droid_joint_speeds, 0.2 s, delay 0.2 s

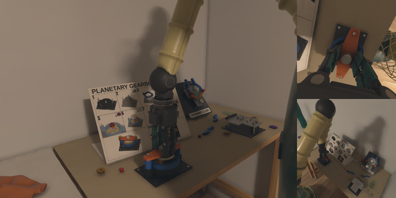R joints 142 14 15 133 -61 -23 -9, 534 -172 87, 0 0 -100, -95 32 0, 43. Torso joints 569. Base. Camera 198 386 431, 56 -79 -26, -82 -57 -3

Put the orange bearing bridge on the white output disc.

[0.00, 0.00, 0.00, 0.00, 0.00, 0.00, 0.00, 0.48, 0.000, 0.000, 0.000, 0.00]
